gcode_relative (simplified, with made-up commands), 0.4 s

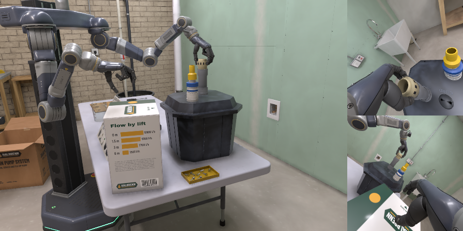R 419 -142 935, 31 29 -91, 66 62 42, 67, tips 15 6 125, 24 88 125, 7 87 125, -10 40 66, -21 39 59. L 661 274 992, -1 0 -100, -99 17 1, 48, tips 15 -14 124, 24 -77 125, 5 -76 125, -10 -43 56, -22 -42 51. Base. Camera 989 -1083 1107, -34 90 -28, 94 34 -4

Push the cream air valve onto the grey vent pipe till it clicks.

T1 G91 G1 X0.0 Y0.0 Z0.0 A0.0 B0.0 C0.0 S67.0
T2 G91 G1 X0.6 Y1.3 Z-5.3 A0.2 B0.5 C-0.2 S33.5
